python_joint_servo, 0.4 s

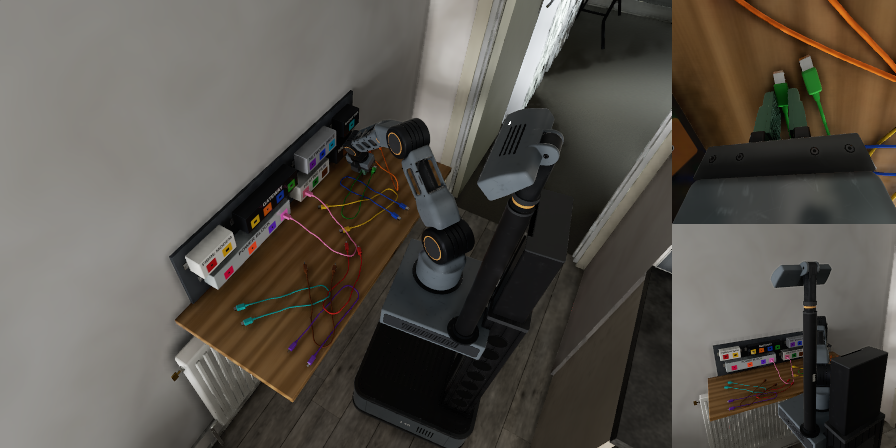R joints 36 42 91 -32 40 86, 456 -370 918, -6 -37 -93, -99 16 0, 14. Torso joints 528. Base. Camera 35 859 2099, 26 -59 -76, -92 -40 0
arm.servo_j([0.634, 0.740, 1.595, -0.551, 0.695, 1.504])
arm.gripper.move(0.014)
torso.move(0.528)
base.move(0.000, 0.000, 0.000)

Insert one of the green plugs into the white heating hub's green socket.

arm.servo_j([0.604, 0.659, 1.633, -0.526, 0.739, 1.492])
arm.gripper.move(0.000)
